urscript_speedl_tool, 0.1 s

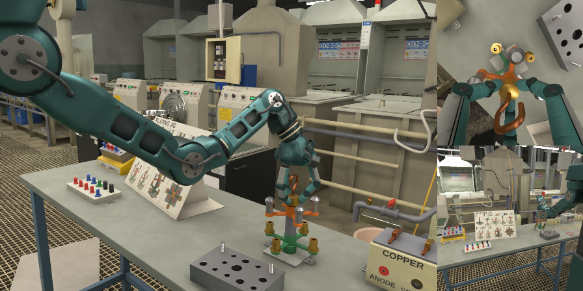R 189 333 823, -1 100 0, -97 -1 26, 26, tips 0 -23 151, 17 10 150, -17 10 151. Base. Camera 491, 0 24 97, 100 -1 0

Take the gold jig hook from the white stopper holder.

speedl(in_tool([0.000, 0.005, 0.001, 0.01, 0.02, 2.01]), a=5)
rq_move(236)
set_thumb([0.000, 0.011, -0.006])
set_index([-0.018, -0.007, -0.006])
set_middle([0.008, -0.007, -0.011])
set_base([0.000, 0.000, 0.00])
